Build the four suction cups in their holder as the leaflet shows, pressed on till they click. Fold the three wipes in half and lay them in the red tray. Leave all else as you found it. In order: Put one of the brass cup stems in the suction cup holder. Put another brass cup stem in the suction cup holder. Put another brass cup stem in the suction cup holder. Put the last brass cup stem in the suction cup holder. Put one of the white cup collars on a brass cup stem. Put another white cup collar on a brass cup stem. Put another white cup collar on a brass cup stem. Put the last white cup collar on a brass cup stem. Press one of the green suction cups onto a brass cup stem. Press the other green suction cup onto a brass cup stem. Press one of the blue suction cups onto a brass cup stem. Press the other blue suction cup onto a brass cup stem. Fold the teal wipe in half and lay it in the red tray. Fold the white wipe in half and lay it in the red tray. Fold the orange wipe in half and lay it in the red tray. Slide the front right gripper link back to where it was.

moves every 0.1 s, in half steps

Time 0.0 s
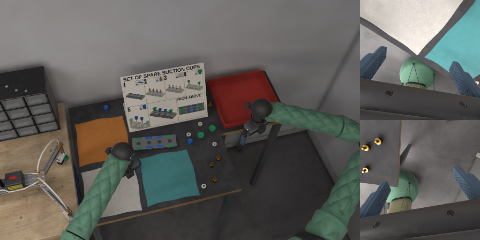C556 R598891499500600500579500561110e720856472 L459891443500600500579500561110e417854325

R500496496 L500498496
B501500498
B505500494
B511501489
B516501484
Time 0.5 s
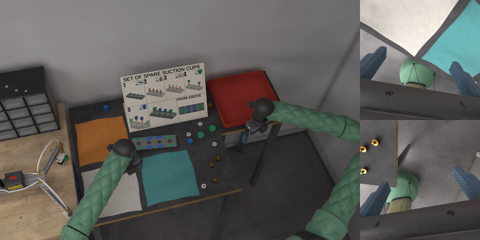C556 R600891502500600500581500559110e721856472 L460891449500600500581500559110e416854330

B520501478
B525501473
R500496496 B529501469
B532500466
L498498498 B533500464
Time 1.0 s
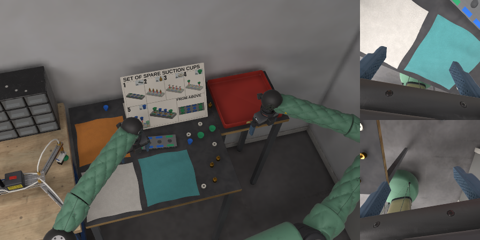C556 R612891513500600500587500550110e728856470 L466892476500600500587500550110e410854360

B536501461
B536501461
B537501460
B536501461
B534501463
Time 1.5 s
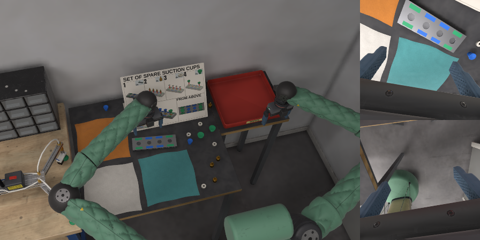C556 R629891525500600500593500537110e738856465 L479892509500600500593500537110e407854403

B531500467
B529500469
B524501473
B520501478
B515500484
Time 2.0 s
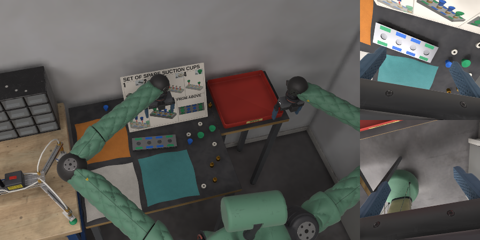C556 R641891532500600500596500528110e744856461 L491891531500600500596500528110e409854434

B510500490
B505500495
hold
hold
hold
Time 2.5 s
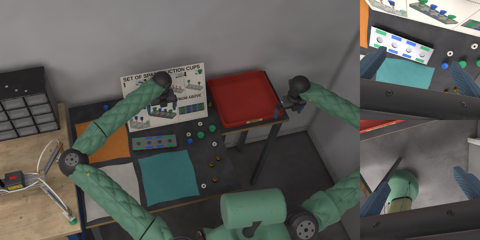C556 R643891532500600500596500526110e746856461 L493891533500600500596500526110e410854440

hold
L509504493500496500497
L522506485500492500492
L535512478500490500500
L548516472500486500492
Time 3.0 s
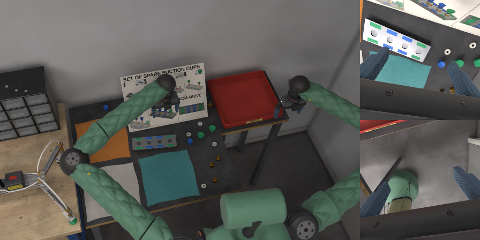C556 R643891533500600500596500526110e746856461 L499894530500600500595500532094e410854441

L561522465500480500500
L571526460500476500493
L576530457500476498500e525500529
L574530459500478498492
L576528457500476500500
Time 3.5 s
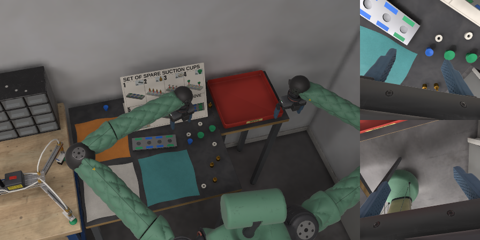C556 R643891532500600500596500526110e745856461 L518902520500600500586500551079e415853446

L574528457500476500492
L576530457500476498500
L576530457500476498492
L576530457500476500500e541500541
L576530457500476500492e543498542
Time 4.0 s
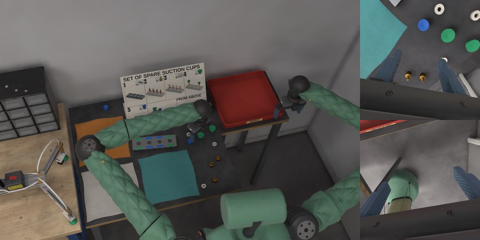C556 R643891533500600500596500527110e745856461 L539910510499600500572501569055e424853455

L576528457500476500500e547502544
L576528457500476498493e549504544
L572528458500476498500
L569528460500478498495
L559526465500482500500
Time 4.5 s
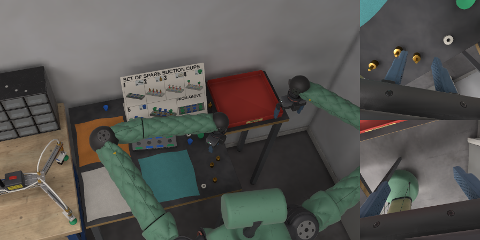C556 R643891532500600500596500527110e745855461 L558919499500600500555500583043e436852465

L548524472500486500500
L531526480500490498500
L518528488500494498500
L505526495
L500520496
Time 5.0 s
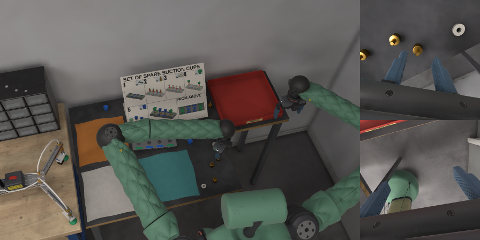C556 R643891533500600500596500527110e745855461 L564926496500600500550500587043e442855470

L500510496
L500502498
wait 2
L498496498
hold
L498494496
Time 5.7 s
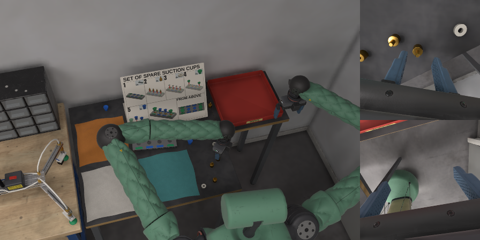C556 R643891532500600500596500527110e745855461 L565927496500600500550500587043e442856471

L498494496
hold
L498496498
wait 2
L498502496500500500494
L497508496500500500486
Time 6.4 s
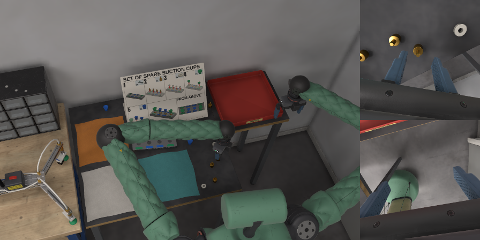C556 R643891532500600500596500527110e745855461 L564927496500600500550500587043e442856471

L495514495
L495516495e504506502
L497516496e505508505
L498514496502498500497
L498512496
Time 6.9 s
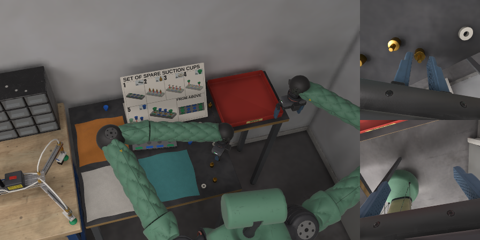C556 R643891533500600500596500527110e745855461 L564932495500600500549500587026e441858471

L498508496500500500500
hold
hold
L498496498500500500474
hold
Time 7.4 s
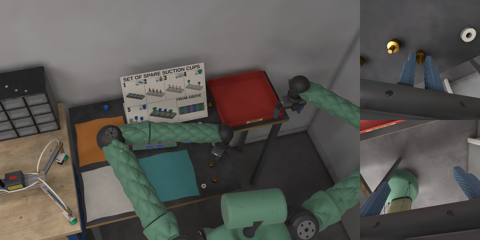C556 R643891533500600500596500527110e745855461 L564933495500600500549500587008e441858471

hold
L500498498
hold
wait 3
L498484498
L498470498
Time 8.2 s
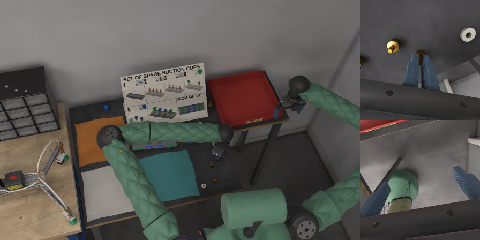C556 R643891533500600500596500527110e745855461 L564932495500600500549500587007e442858471

L498454498
L494444497
L480444500
L461452505
L436468510
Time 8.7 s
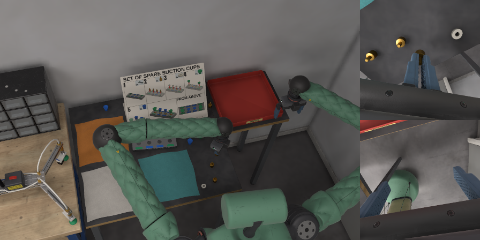C556 R643891532500600500596500527110e745855461 L560919496500600500549500587007e437852466

L420486512e443506457
L412496513e439510452
L412498513
L410498513
L408498513
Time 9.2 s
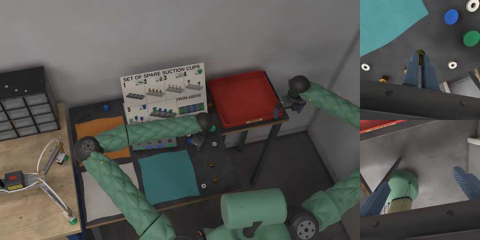C556 R643891532500600500596500527110e745856461 L537918500500600500549500587007e420854452

L410498513
L410498513e452514448
L408498515e454512446
L410496515e458514449
L410496515e458518449
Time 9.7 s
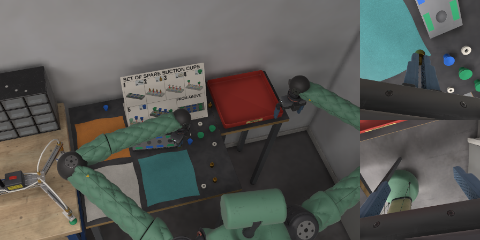C556 R643891532500600500596500527110e745856461 L513918504500600500549500587007e406858436

L410496515e464514451
L410498513
L410498513
L410498515
L408498515
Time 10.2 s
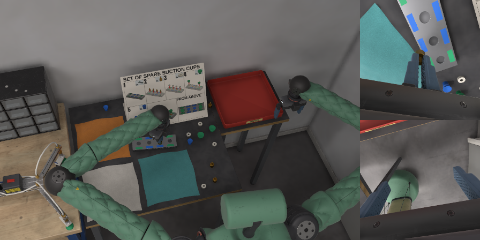C556 R643891533500600500596500526110e746856461 L489918509500600500549500587007e397862422

L410498513e480508463
L412498511
L428498511
L440504509
L459512505
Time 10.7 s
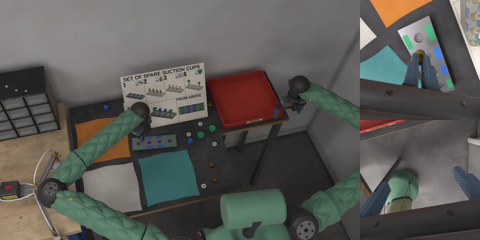C556 R643891532500600500596500527110e745856461 L469919512500600500549500587007e391864412

L475520503
L490520501
L496518500
hold
L500502496
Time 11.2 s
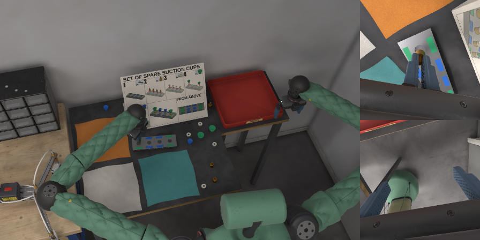C556 R643891533500600500596500527110e745856461 L465924513500600500549500587007e391867410

hold
hold
hold
R498494498 L500498498
R498490498e495490507 Le505494511
R498486496e495486507 Le505490511
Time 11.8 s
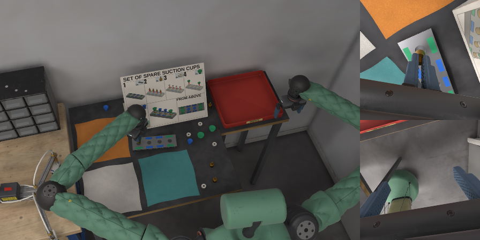C556 R643890533500600500596500527110e745855461 L465924513500600500549500587007e390866410

R498482496e495482507 Le503490510
R500480496e495480509 Le503492510
R500476498e493474509 Le503490510
R498472498e493470509 Le503488510
R498468498e493466509 Le503486510
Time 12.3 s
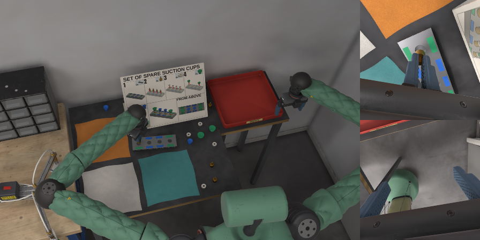C556 R643885532500600500596500527110e746850461 L465924513500600500549500587007e390863411

R498464498e493462509 L498498498e503482510
R498462496e493462509 Le503484510
R498460496e493462511 Le503484510
R498458496e493460511 Le503482512
R498456498e493456511 Le503478512
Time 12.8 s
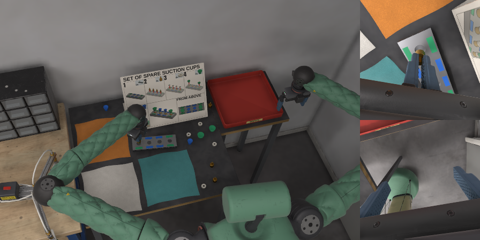C556 R643875532500600500596500526110e746841461 L465924513500600500549500587007e390857411

R498454498e493454509 Le503478512
R498450498e493452509 Le505478513
R498452496e493456509 Le505480513
R498458498e493458511 Le505480513
R498460498e493458511 Le505480513
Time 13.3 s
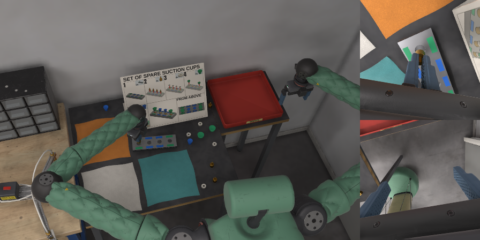C556 R643864533500600500596500527110e745831461 L465924513500600500549500587007e390851412

R498460498e493456509 Le505480513
R498460496e493458509 Le505482513
R498458496e493458509 Le505482513
R498462496e493460511 Le505482513
R498458498e493456511 Le505480513
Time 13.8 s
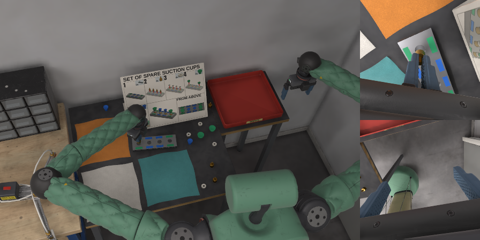C556 R643854532500600500596500527110e745821461 L465924513500600500549500587007e391845413

R498458498e493456511 Le506478513
R498456498e493456509 Le506480515
R498462496e493460509 Le506482513
R498462496e493460509 Le506482513
R498464496e493462511 L500496498e506484513
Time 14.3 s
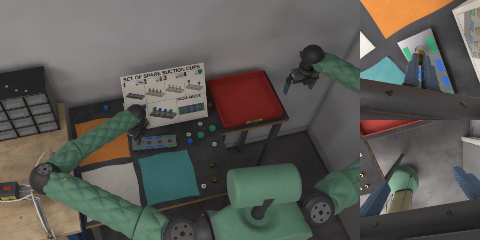C556 R643845532500600500596500527110e745811461 L465924513500600500549500587007e391839414

R498466498e493460511 Le506482513
R498470498e495460509 Le506480515
R500472496e493464509 L498496498e506482513
R500478496e493472509 Le507490511
R498482498e493480511 Le505496511
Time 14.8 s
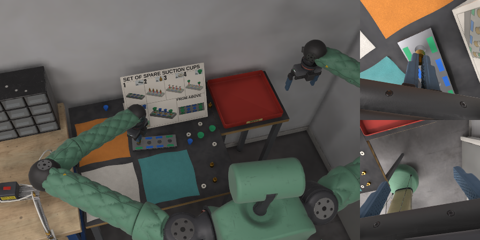C556 R643838532500600500596500527110e746803460 L465924513500600500549500587007e392834416

R498484498e490482513
hold
R498494496
hold
hold
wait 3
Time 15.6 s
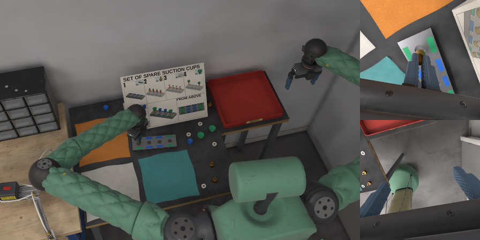C556 R643836532500600500596500527110e746801460 L465924513500600500549500587007e392833416

L498502498500502498500
L498504498
L498506498
L500504498
L498506498
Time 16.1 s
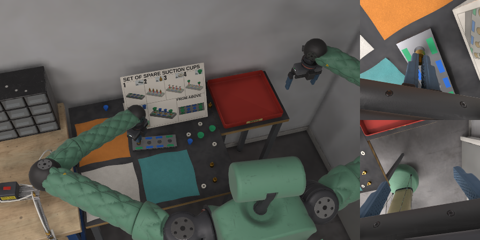C556 R643836532500600500596500527110e746801460 L465926513501600500550500587007e392833416

L498504498
L498504498
L500504498
L498504496
L498504496
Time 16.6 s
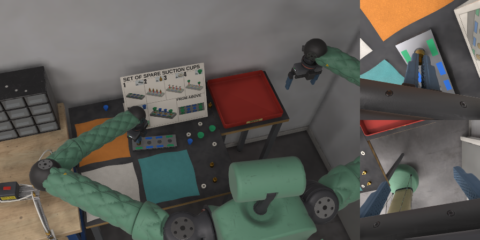C556 R643836532500600500596500527110e746801460 L465928513501600500550500587007e392834416

L498504498
L500504498
L498504498
R498496498 L500506498
L500496498
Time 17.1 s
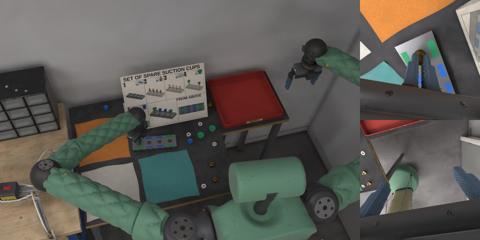C556 R643836533500600500596500527110e746801461 L465929513500600500550500587007e392835416

hold
hold
hold
hold
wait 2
R498498496 L498498500502500500500
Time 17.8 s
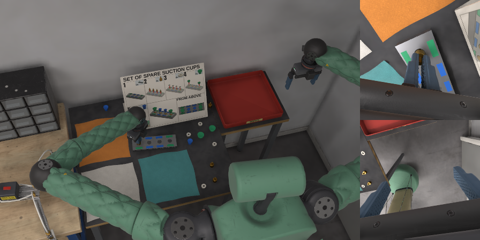C556 R643836532500600500596500527110e746801460 L465928513500600500550500587007e392835416

L498500500
hold
L498502498
L498502498
R498496498 L500502498
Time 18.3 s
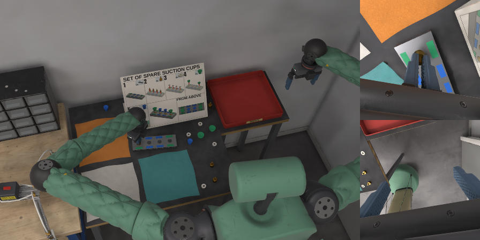C556 R643836532500600500596500527110e746801460 L465929513500600501550499587007e392835416

L500502498
L498502498
L498502498500500500500
L498504498
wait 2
L498502498500500500519
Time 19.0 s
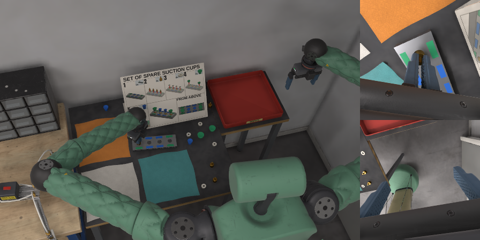C556 R643836532500600500596500527110e746801461 L465930513500600500550500587007e392836417

L498498498
hold
L498496496
L498484496
L500472496
